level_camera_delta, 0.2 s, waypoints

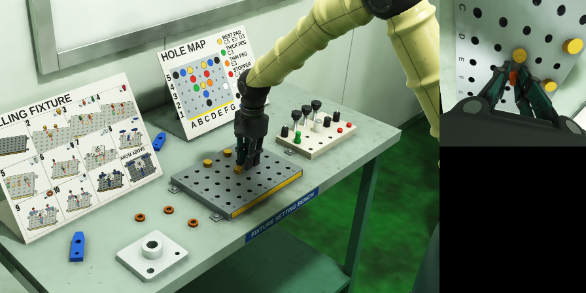R 106 864 1331, -1 100 0, -71 -1 71, 18. Camera 913, 2 53 85, 100 -3 0

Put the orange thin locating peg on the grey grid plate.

R501505499500500500482
